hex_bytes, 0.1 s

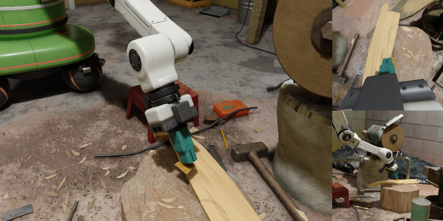R 62 386 434, 39 82 -42, -74 0 -68, 2. Camera 618, 2 53 85, 100 -4 0

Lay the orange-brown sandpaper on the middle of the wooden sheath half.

8017998748318337B3F85
